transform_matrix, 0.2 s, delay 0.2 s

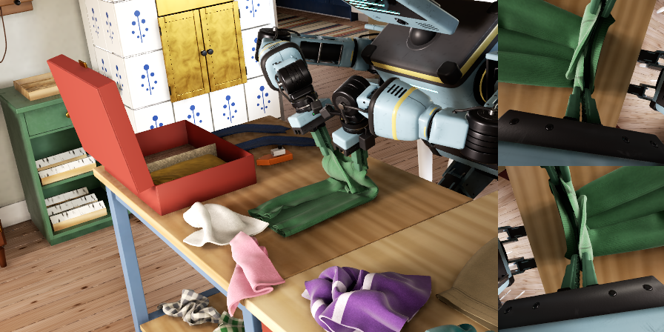R 454 -35 105, -23 23 -94, 97 1 -23, 7. L 450 100 104, -23 -24 -94, -97 -1 24, 6. Base. Camera 1426 1410 791, -42 -82 -38, -86 49 -11
right matrix: 0.043 0.972 -0.230 0.454 0.972 0.012 0.233 -0.035 0.229 -0.234 -0.945 0.105; gripper: 0.007
left matrix: 0.069 -0.970 -0.231 0.450 -0.971 -0.012 -0.239 0.100 0.229 0.241 -0.943 0.104; gripper: 0.006
base: 0.000 0.000 0.000

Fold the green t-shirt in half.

right matrix: 0.043 0.972 -0.230 0.453 0.973 0.012 0.231 -0.034 0.228 -0.233 -0.945 0.106
left matrix: 0.068 -0.970 -0.231 0.450 -0.971 -0.012 -0.239 0.100 0.229 0.241 -0.943 0.104; gripper: 0.007
base: 0.019 0.001 0.003
